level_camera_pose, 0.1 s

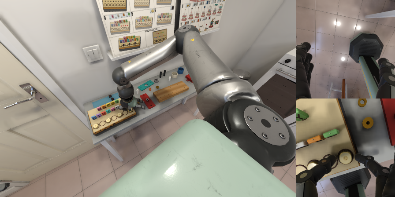R -117 586 396, -6 97 22, 97 0 26, 35, tips 0 -28 145, 23 93 137, 0 25 146, -23 93 136. L -480 400 -47, 0 100 0, 80 0 61, 126, tips 0 76 145, 23 -74 147, 0 -74 147, -23 -74 147. Base. Head -37 51. Camera 660, 0 77 63, 100 0 0
R471647349494597522597500526035t500500500i500500500m500500500r500500500 L380600238500600500580500561126t500500500i500500500m500500500r500500500 B500500500 E500500

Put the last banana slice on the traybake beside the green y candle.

R467639352492597523596501529035t500499500i500505496m500499500r500505496
